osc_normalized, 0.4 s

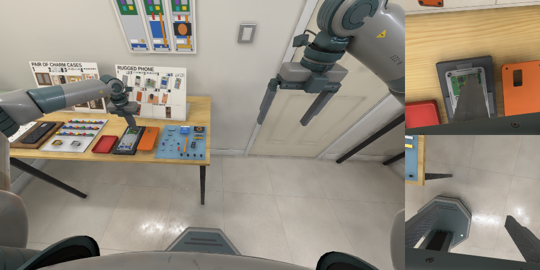R 466 -235 1089, 0 0 -100, 0 -100 0, 128. L 642 408 839, 0 0 -100, 2 -100 0, 0. Base. Camera 132 4 1380, 66 3 -75, 5 -100 0

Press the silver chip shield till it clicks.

[0.003, 0.000, -0.001, 0.000, 0.000, 0.000, -1.00, 0.003, 0.004, 0.036, 0.000, 0.000, 0.000, 1.00, 0.000, 0.000, 0.000]
